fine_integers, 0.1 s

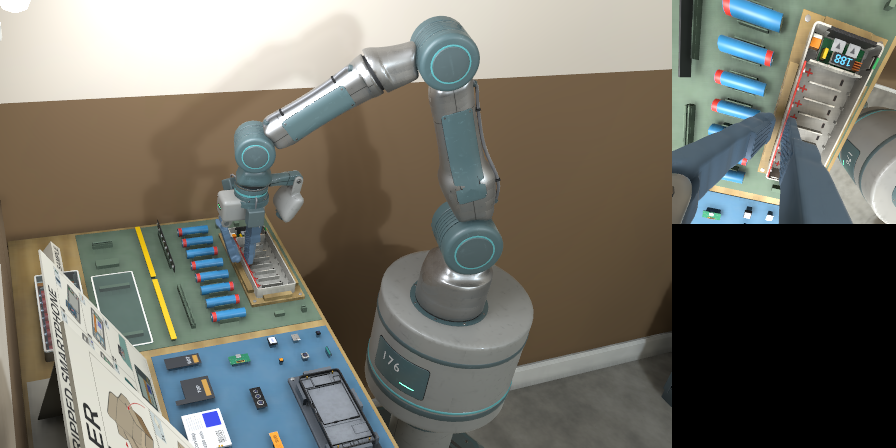R 391 -269 46, 0 -1 -100, -93 37 0, 13. Base. Camera 1198 658 958, -63 -55 -55, -71 69 13
39125,-26892,4559,17557,-25994,98,1300,0,0,0

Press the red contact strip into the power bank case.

39155,-26736,3669,17585,-26004,6,1300,17,4,3
